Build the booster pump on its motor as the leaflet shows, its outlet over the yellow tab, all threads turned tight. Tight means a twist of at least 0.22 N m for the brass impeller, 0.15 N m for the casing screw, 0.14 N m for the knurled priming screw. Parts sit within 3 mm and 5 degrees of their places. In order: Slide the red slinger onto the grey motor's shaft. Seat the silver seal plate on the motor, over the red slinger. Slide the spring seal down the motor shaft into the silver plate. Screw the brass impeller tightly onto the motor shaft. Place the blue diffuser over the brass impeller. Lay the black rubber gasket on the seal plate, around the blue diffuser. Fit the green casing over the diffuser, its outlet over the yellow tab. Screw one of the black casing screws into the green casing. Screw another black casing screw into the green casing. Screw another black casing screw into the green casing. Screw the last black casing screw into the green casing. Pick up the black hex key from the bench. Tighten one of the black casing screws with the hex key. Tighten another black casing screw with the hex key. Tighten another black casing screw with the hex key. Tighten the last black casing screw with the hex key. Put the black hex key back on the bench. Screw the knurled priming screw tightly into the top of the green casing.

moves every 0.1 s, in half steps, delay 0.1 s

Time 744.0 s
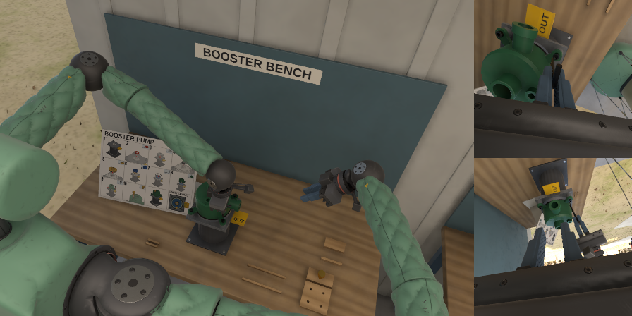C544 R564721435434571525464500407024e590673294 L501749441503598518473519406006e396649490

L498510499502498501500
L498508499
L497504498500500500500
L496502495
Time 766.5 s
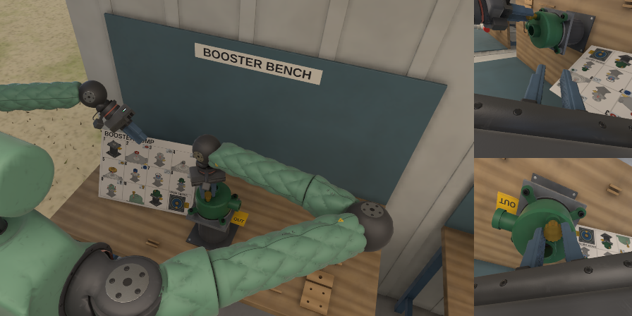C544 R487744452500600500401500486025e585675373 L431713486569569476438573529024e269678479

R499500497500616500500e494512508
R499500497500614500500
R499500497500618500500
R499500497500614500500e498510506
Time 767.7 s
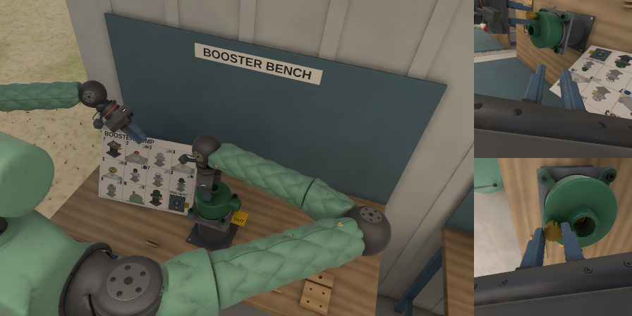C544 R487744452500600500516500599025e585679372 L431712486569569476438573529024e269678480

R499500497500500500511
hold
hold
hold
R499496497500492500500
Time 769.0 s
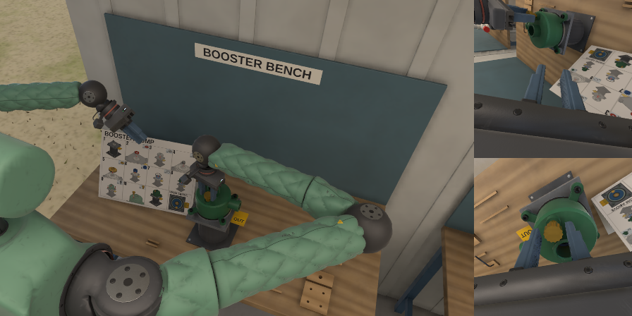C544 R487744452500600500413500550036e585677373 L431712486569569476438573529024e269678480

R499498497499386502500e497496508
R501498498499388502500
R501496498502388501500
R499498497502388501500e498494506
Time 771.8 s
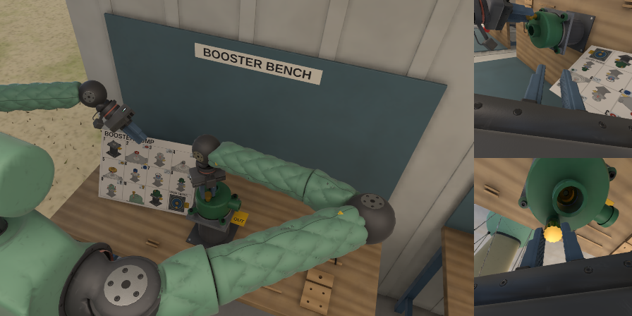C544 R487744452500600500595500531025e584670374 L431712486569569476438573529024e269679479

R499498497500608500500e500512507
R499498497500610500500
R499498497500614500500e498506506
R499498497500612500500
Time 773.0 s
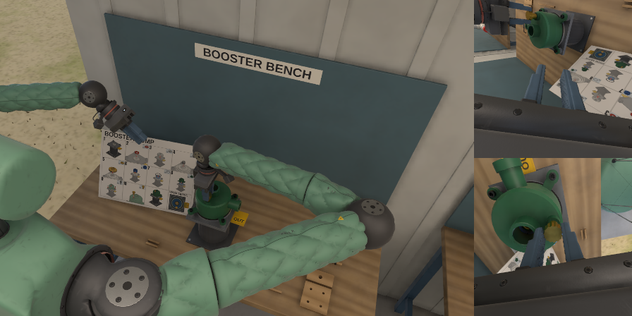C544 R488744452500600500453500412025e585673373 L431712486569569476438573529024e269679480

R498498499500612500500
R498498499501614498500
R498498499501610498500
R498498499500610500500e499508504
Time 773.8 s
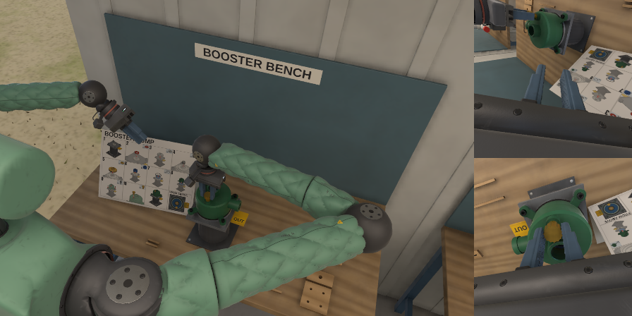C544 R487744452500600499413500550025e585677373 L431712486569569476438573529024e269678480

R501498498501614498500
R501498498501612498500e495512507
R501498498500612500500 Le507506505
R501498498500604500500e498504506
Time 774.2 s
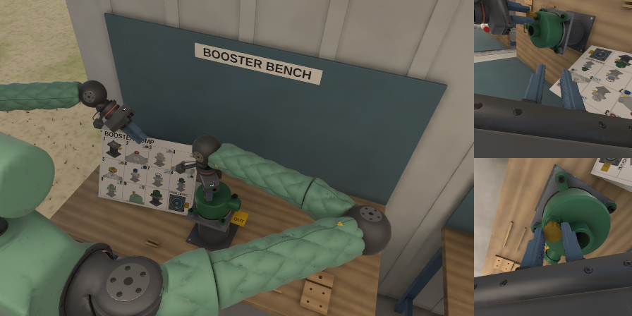C544 R487744452500600500477500597025e585679372 L431712486569569476438573529024e269678480

R501498498500566500500
hold
hold
hold
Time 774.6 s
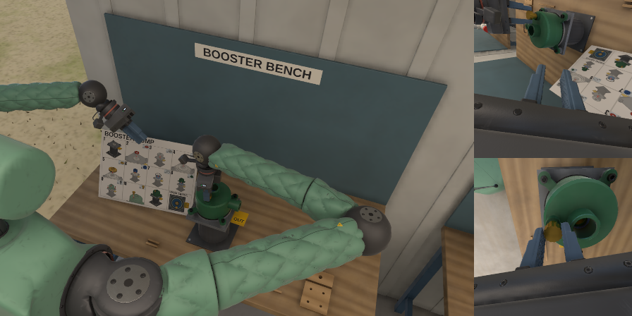C544 R487744452500600500516500599025e585679372 L431712486569569476438573529024e269679480

R501498498500500500511
hold
hold
hold
R499496497501492498500
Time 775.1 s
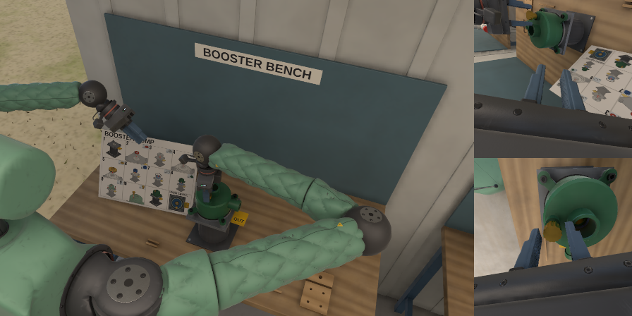C544 R487744452500600500516500599036e585679372 L431712486569569476438573529024e269679480

R499496497501454498500
R499496497500414500500
R499498497500396500500e498494506
R499498497500392500500
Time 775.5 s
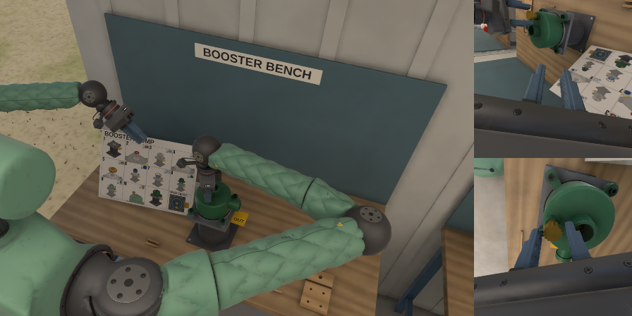C544 R487744452500600500484500599036e585679372 L431712486569569476438573529024e269679480

R499498497500388500500
R499500497500386500500e496496509
R499498497500386500500
R499496497500390500500
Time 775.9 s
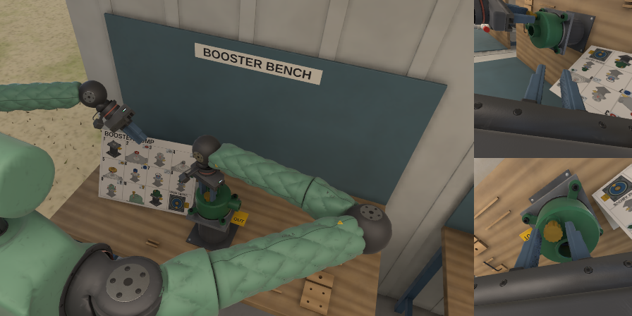C544 R487744452500600500418500558036e585677373 L431712486569569476438573529024e269678480

R499496497500392500500e496494509
R499496497500388500500
R498498499500388500500
R499498497499388502500e497496508
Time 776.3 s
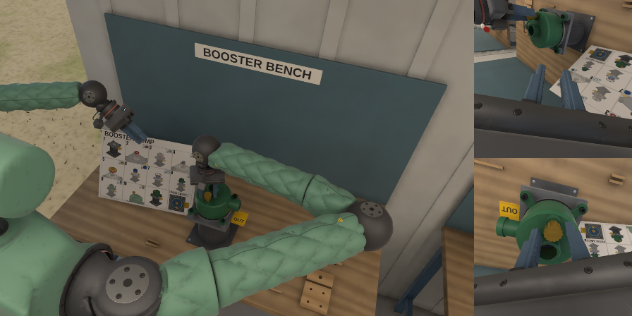C544 R487744452501600500402501481036e585675373 L431712486569569476438573529024e269678480

R501498498499386502500
R501496498502388501500
R499498497502388501500e498494506
R499498497500388500500
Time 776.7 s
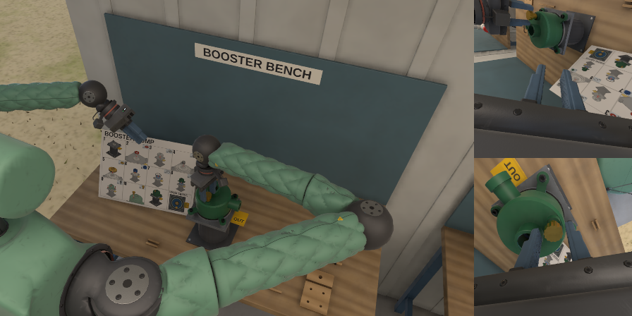C544 R487744452500600500445500416036e585675373 L431712486569569476438573529024e269679480

R499496497500390500500
R498494499500390500500e497498508
R499498497500388500500
R499498497500388500500e498490511
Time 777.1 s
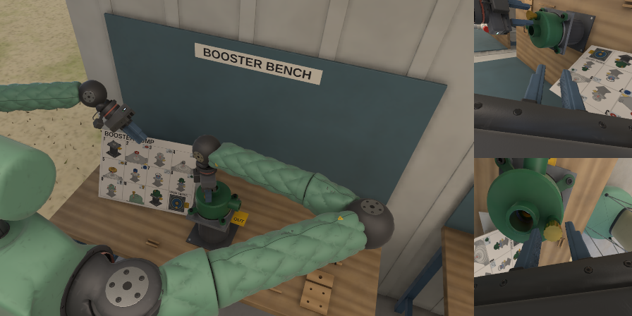C544 R487744452500600500522500403036e585673373 L431712486569569476438573529024e269679480

R499502497500390500500
R500496500500390500500
R499498497500390500500e497500508
R499498497500390500500
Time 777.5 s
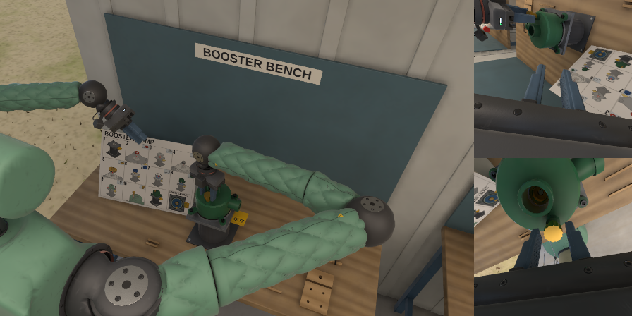C544 R487744452500600500586500449036e584672374 L431712486569569476438573529024e269678480

R499496497500386500500e497492508
R499496497500394500500
R499496497500432500500
hold
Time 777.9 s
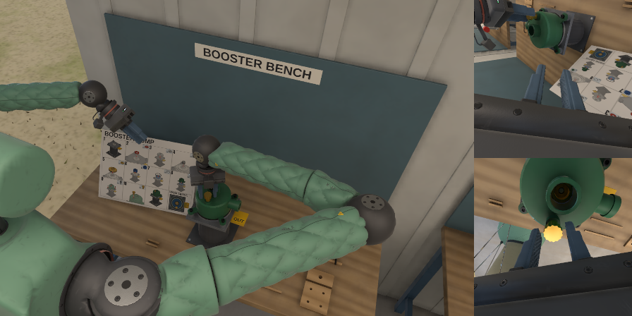C544 R487744452500600500597500524036e584670374 L431712486569569476438573529024e269678479

R501498498500496500500
R501498498500500500464
hold
hold
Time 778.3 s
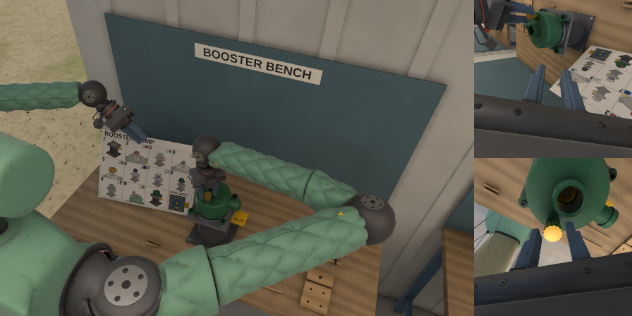C544 R487744452500600500593500536036e584670374 L431712486569569476438573529024e269678479

hold
hold
hold
R499498497500508500500
R499498497500546500500
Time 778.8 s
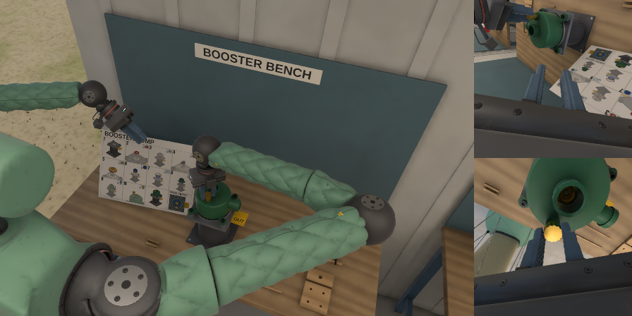C544 R487744452500600500593500536025e584670374 L431712486569569476438573529024e269678479

R499498497500586500500e498508506
R499498497500606500500
R499498497500608500500e499508509
R499498497500612500500
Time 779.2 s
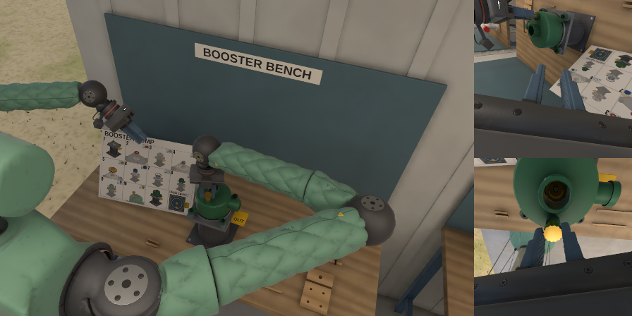C544 R487744452500600500599500486025e584671373 L431712486569569476438573529024e269678479

R499498497500610500500e498506506
R499498497500610500500
R499498497500612500500
R499498497500610500500e498508506
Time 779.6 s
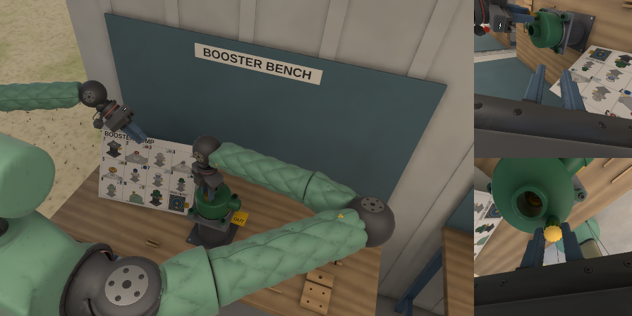C544 R487744452500600500558500419025e584672373 L431712486569569476438573529024e269678480

R499498497500612500500
R499498497500612500500
R499498497500610500500
R499498497498612499500e495510511
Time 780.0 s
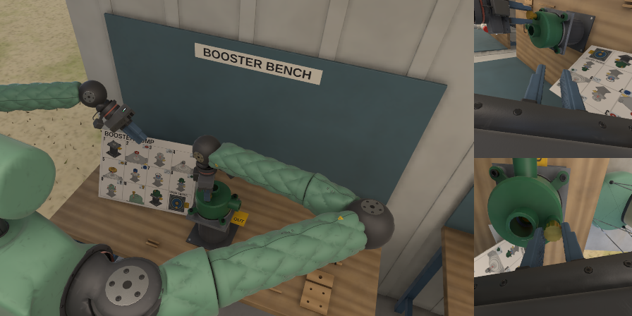C544 R487744452500600500482500402025e585674373 L431712486569569476438573529024e269679480

R499498497498610499500
R499498497500612500500e498504506
R499498497500612500500
R499498497500610500500
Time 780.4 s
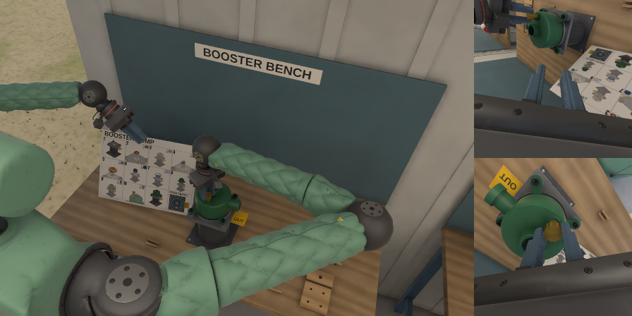C544 R487744452500600500416500445025e585675373 L431713486569569476438573529024e269678480

R499498497500612500500e497510505
R499498497500610500500
R499498497500610500500
R499498497500614500500e498510506
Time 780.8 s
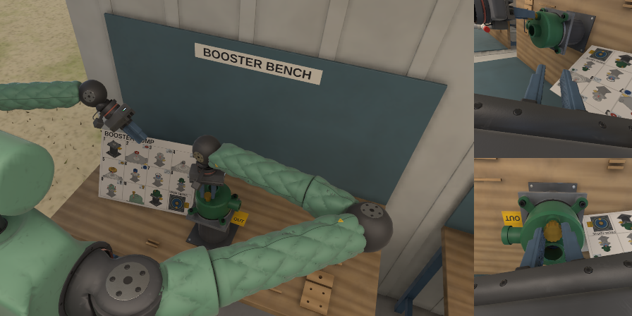C544 R487744452500600500402500521025e585676373 L431712486569569476438573529024e269677479

R499498497500612500500
R499498497500614500500
R499498497500612500500e494512508
R499498497500610500500
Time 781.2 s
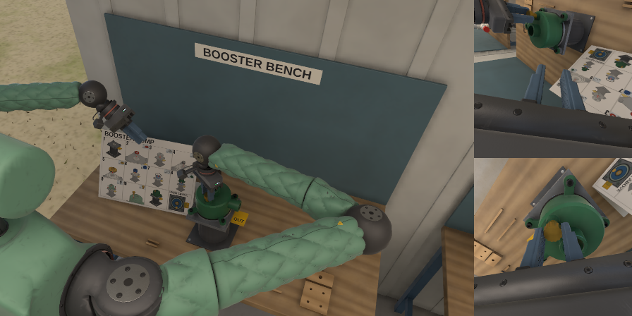C544 R487744452500600500449500586025e585679372 L431712486569569476438573529024e269678480

R499498497500604500500
R499498497500566500500e498506506
R499498497500526500500
hold
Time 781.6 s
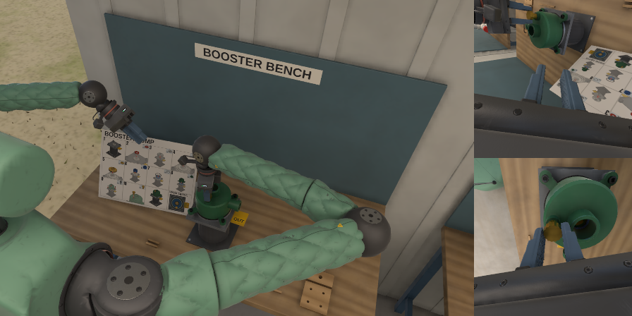C544 R487744452500600500514500599025e585680372 L431712486569569476438573529024e269678480

hold
R499498497500500500511
hold
hold
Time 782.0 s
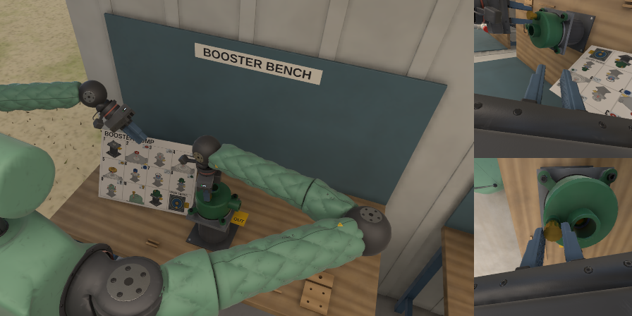C544 R487744452500600500516500599033e585679372 L431712486569569476438573529024e269678480

hold
R501498498500494500500
R501498498500458500500
R499496497500420500500
R499496497500398500500e496494509
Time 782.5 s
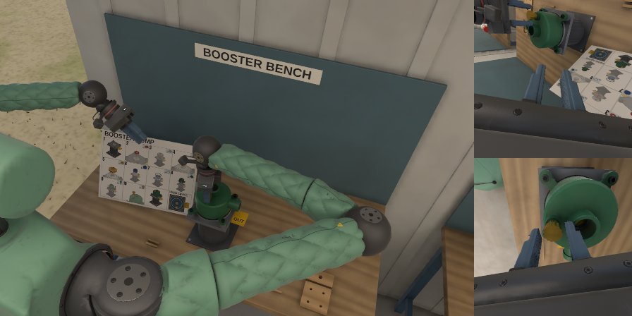C544 R488745452500600500504500600036e585680372 L431712486569569476438573529024e269678480

R498498499500396500500
R498498499500396500500
R499498497500396500500e496496509
R501496498500394500500
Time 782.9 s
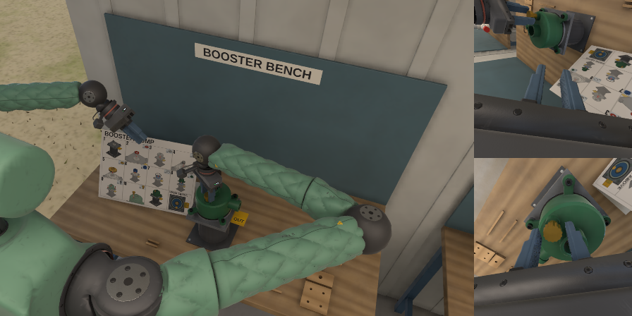C544 R487745452500600500436500577036e585678373 L431712486569569476438573529024e269678480

R499498497500396500500
R499498497500392500500e496496509
R499498497500394500500
R501496498502396501500e495492507
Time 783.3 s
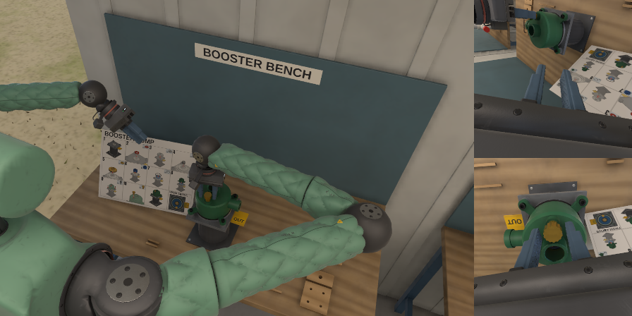C544 R487745452500600500400500510036e584677373 L431712486569569476438573529024e269678480

R499498497499396502500 Le508506506
R499496497500394500500e496496509
R499500497500396500500 Le508512506
R500494500502394501500e498490506
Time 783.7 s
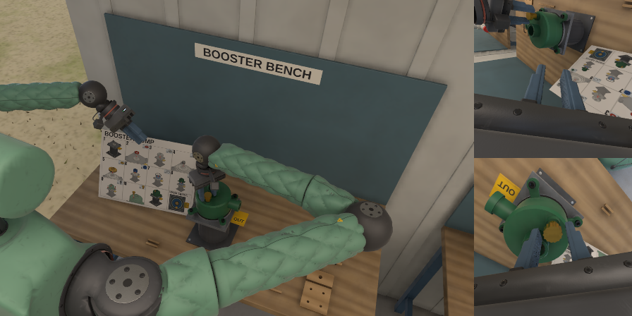C544 R487745452500600499420500439036e584676373 L431713486569569476438573529024e269678479

R499502497499394502500
R499494497500396500500e496492509
R499498497500396500500
R499498497500396500500
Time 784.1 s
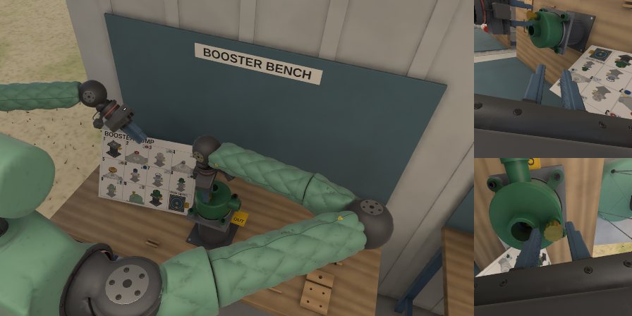C544 R487745452500600500485500401036e584674373 L431712486569569476438573529024e269678480

R499498497500396500500e496498509
R499496497500394500500
R501496498500404500500e497494508
R499498497499438502500
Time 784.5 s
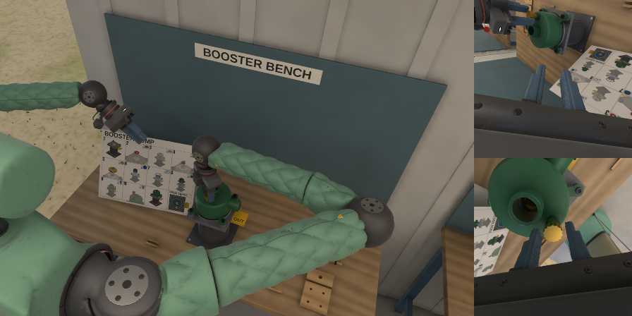C544 R487744452500600500558500418036e584672374 L431712486569569476438573529024e269678480

hold
R499498497500496500500
R501498498500500500464
hold
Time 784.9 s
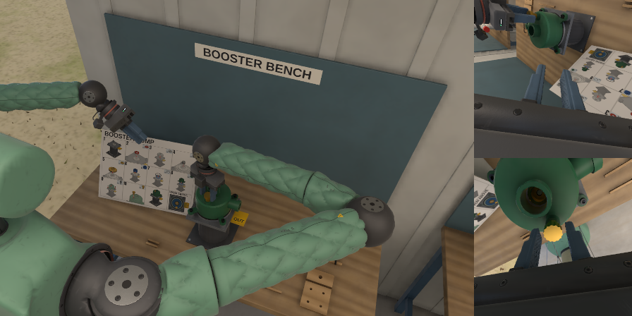C544 R487744452500600500578500437036e584672374 L431712486569569476438573529024e269678480

hold
hold
R499496497501508498500
R499496497501542498500
